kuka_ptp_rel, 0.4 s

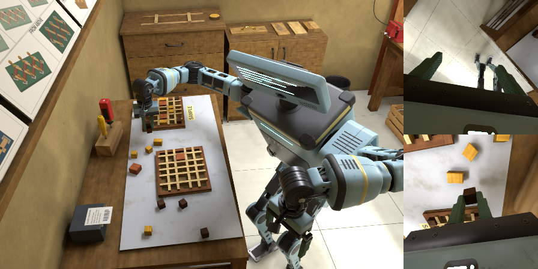R joints 119 79 -80 96 -90 99 -51, 460 -519 107, 1 -1 -100, 92 -39 1, 24. L joints 1 133 39 99 127 -87 33, 477 337 252, 0 0 -100, 0 -100 0, 110. Torso joints 379. Base. Camera 956 653 1057, -44 -64 -63, -81 58 -3

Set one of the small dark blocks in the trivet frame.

R: PTP_REL {A1 -1.77, A2 -6.26, A3 1.79, A4 8.86, A5 0.96, A6 -0.26, A7 18.00}
R: GRIP(14.1)
